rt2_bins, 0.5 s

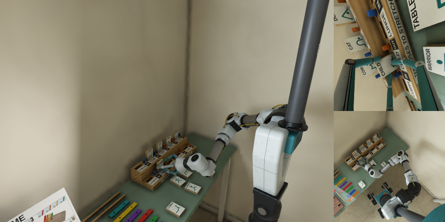R 622 -15 62, 87 7 -49, -37 74 -56, 44, tips 0 -35 199, 11 7 195, -32 20 200. Base. Camera -147 762 847, 64 -68 -35, -73 -68 0

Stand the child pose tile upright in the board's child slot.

0 128 127 129 128 138 126 213 129 125 129 128 128 128 127 134 130 128 128 128
